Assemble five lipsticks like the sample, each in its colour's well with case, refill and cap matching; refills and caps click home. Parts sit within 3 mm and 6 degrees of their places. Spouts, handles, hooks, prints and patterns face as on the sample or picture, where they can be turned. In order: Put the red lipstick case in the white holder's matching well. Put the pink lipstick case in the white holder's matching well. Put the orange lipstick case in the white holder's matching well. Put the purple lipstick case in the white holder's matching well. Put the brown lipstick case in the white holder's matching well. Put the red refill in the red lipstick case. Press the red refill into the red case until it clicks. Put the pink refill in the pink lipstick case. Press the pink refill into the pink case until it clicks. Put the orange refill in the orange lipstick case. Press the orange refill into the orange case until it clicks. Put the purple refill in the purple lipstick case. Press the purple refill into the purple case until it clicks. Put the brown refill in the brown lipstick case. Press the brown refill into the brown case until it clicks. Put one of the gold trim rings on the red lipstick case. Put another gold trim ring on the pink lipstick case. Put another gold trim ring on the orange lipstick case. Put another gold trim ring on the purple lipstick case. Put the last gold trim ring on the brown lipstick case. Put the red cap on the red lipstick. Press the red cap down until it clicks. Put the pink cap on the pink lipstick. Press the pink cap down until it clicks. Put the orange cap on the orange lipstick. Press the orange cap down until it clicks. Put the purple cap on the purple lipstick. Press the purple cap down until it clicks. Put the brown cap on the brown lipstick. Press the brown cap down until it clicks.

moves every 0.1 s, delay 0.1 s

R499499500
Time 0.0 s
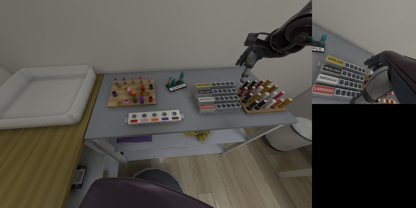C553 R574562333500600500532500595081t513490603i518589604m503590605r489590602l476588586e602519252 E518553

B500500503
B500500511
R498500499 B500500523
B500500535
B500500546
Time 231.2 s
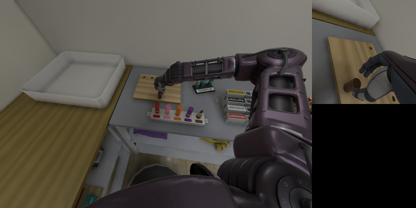C555 R504614354500600500447500585032t512517604i520562606m505561605r492534556l482533550e577548313 E486554

R499516499
R500520499
R500518499
R499513499
hold
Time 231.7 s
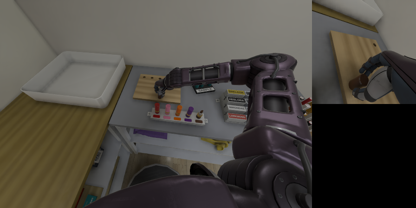C555 R504621354500600500447500585032t512517604i520562606m505561605r492534556l482533550e577553314 E486554

R499502499
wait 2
Rt500505500i500494500m500495500
hold
Rt500505500i500493499m500495500
Rt500504500i500493499m500495500
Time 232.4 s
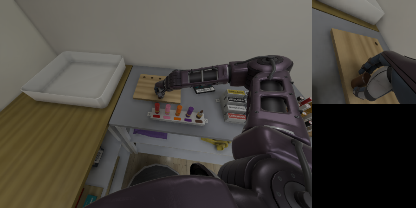C555 R504623354500600500447500585024t512521605i520557606m505558605r492534556l482533550e576554314 E486554

Rt500504500i500494500m500495500
Rt500499500i500501500m500498500
Rt501507498i500499499m500498499r500500499
Rt502514496i499496498m500496498r500500498l501501498
Rt502515495i499494498m500495497r500500497
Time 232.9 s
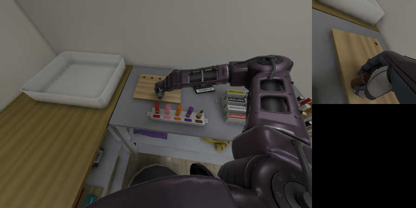C555 R504623354500600500447500585020t512522605i520554605m505554605r492534556l482533550e576554314 E486554

Rt501511497m500495498
R500497498t501509498r500500498l500500498e499494501
R501492497r500500498e502493499
R507484494500499499500r500500498l500500498
R516477488500498499500
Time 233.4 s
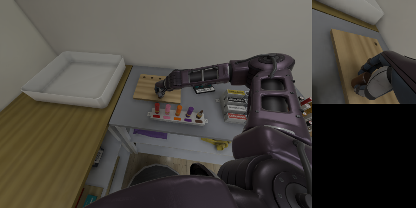C555 R504622354500600500447500585018t513524604i520553605m505554605r492534552l482534547e576552314 E486554

R527473481500496500500t501511497i499495499r500500498l500501498
R535473476500494500500
R540475472500494500500t501512497m500495498r500500498l500501498
R543478470500493500500t501514496i499493498m500494497r500501498
R544481469500493500500t501515495m499493497
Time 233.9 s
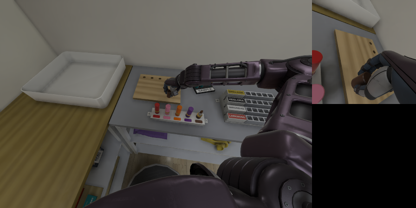C555 R518610345500600500441500581018t513524604i520553605m505554605r492534549l482535544e592548301 E486554

R544483469499493500500l500500499
R545487469499493499500r499501499
R546490469499493499500i499492498
R543496470500493500500
R539502472500493500500e513525442
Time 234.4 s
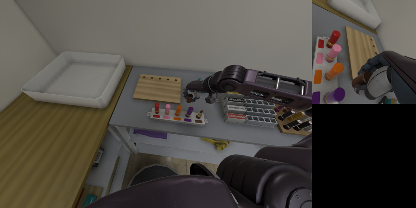C555 R540603330500600500432500574017t512525604i520554605m504554605r491535547l482535543e609553273 E486554

R530508479e506522457
R517511488499497499500e503513475
R507511496
hold
hold
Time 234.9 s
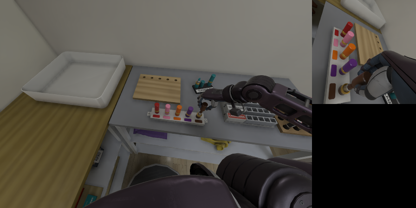C555 R553606321500600500427500568017t512525604i520553606m504554605r491535547l482535543e612561255 E486554

hold
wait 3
R498500501
hold
hold
hold
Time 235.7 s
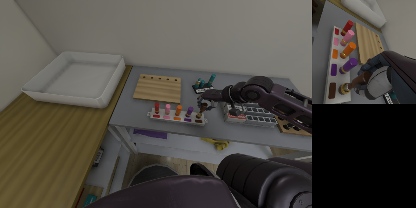C555 R553606322501600500427501568017t512525604i520553606m504554605r491535547l482535543e613561256 E486554

R499500499500500502500
R500501498500500505500
R501502498499500505500
R501504499
R499506500500500501500t501513496i499491496r500501500
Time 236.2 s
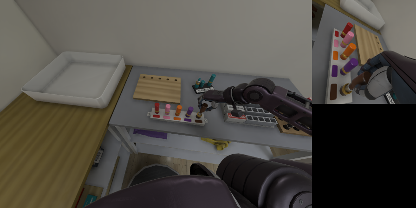C555 R553607321495600499427497568017t512525604i520553606m504554605r491535547l482535543e613562254 E486554

R499506501
R499506500
R499506500
R498506500t503514496i498493498m501493498
R499506500
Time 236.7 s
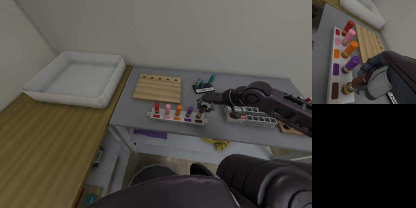C555 R554610321495600500427496568016t511524604i520552604m504554605r491536547l482535543e613562254 E486554

R499506500
R499506500
R499506500t501509498i499494499m500495498
R499506500
R499506500
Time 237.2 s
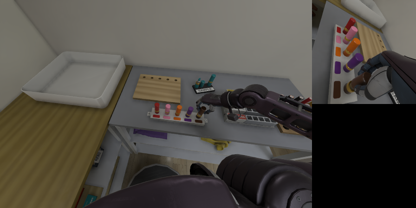C555 R554613321495600500427497568017t512524604i520553605m506554605r491536547l482535543e613561254 E486554

R499506500t502510497i499495498
R499506500
R499505500
hold
hold
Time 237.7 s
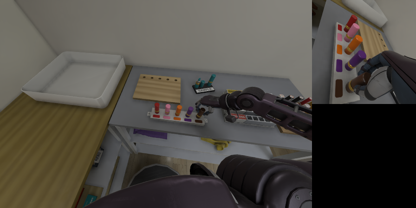C555 R554616321495600500427497568018t512523604i520553605m506554605r491536547l482535543e613561255 E486554

hold
Rt501506499i500497499m500497499
Rt500501500i500499500m500499500
Rt500498500i500502500m500502500
Rt500497500i500504500m500504500
Rt500495500i500507500m500507500r500499501l500500501
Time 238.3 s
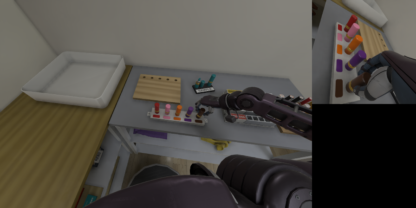C555 R554616321495600500427497568021t512521604i520554605m506555605r491536547l482535543e613561255 E486554

Ri500506500r500499504
Rr500499503l500498504
Ri500502500r500499506l500499503
R499499500r500499504l501499505
R499495500r500499504
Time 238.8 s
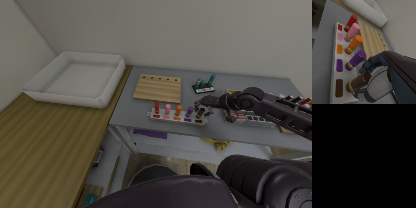C555 R554616321495600500427497568032t512517604i520561605m506562605r492534553l481533546e613561255 E486554

R499489500r500500502l501499502
R498482500l500500501
R496479503500500499500l500500501
R491480508500500497500
R487486512500500496500m499500500
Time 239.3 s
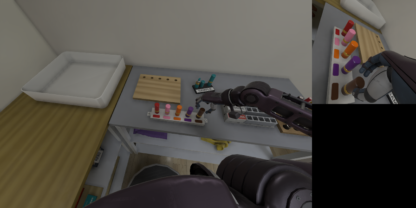C555 R553609322496600500427497569032t512517604i520561605m506562605r492534555l482533550e613561254 E486554

R488494511501500496500
R492501507
R496505502500500499500
R499507501
R500508500
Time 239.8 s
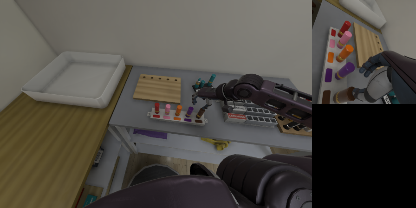C555 R549608326500600500427500569032t512517604i520561605m505562605r492534555l482533550e612558262 E486554

R499509500
R499510500
R500511500
Rt501500501
Rt502500501
hold
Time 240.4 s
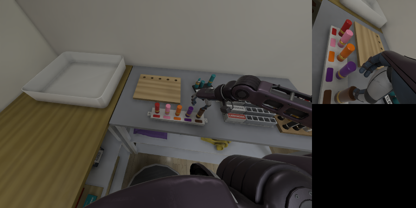C555 R550609326501600500427501568032t511517604i520561605m505562605r492534555l482533550e612557264 E486554

R500510501
Rt502500502
R500504500
R501497500
R500493500t503500501
R499490500
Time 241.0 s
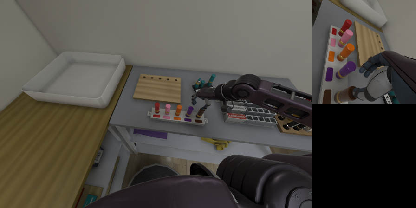C555 R550608326501600499427501568032t512517605i520561605m505562605r492534555l482533550e612557263 E486554

R498486499t500500499
R499481500t499500499
R499477500
R499476500
R499481500t499500500
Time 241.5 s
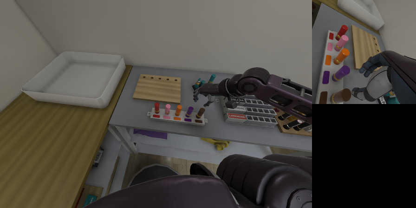C555 R550601326500600500427500569032t513517605i520561605m505562605r492534555l482533550e612557262 E486554

R499487500
R499494500
hold
hold
hold
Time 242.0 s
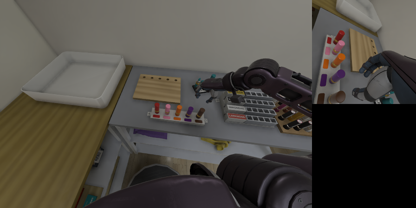C555 R550595326500600500427500569032t513517605i520561605m505562605r492534555l482533550e612557262 E486554

hold
hold
hold
hold
hold
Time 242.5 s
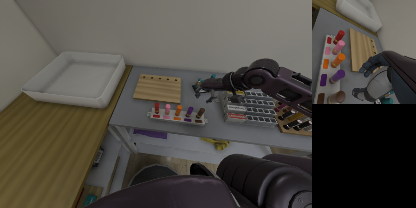C555 R550595326500600500427500569032t513517605i520561605m505562605r492534555l482533550e612557262 E486554

hold
hold
hold
hold
hold
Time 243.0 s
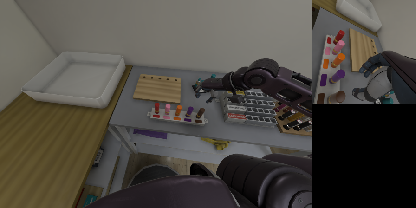C555 R550595326500600500427500569032t513517605i520561605m505562605r492534555l482533550e612557262 E486554

done
